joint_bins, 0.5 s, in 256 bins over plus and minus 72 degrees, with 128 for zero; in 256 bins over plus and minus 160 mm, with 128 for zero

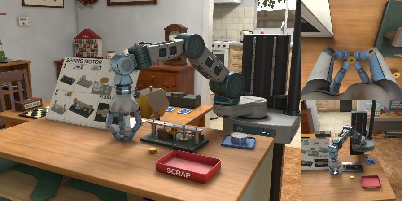R joints 26 4 43 65 0 73 -76, 637 -308 17, 0 0 -100, 68 73 0, 24, tips 0 -22 155, 20 0 155, 0 21 155, -21 0 155. Torso joints 511. Base. Camera 1602 385 423, -84 -50 -23, -51 86 -1

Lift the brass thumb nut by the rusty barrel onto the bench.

128 128 126 126 128 132 131 98 128 109 132 154 128 135 128 153 134 102 128 135 128 128 128 128
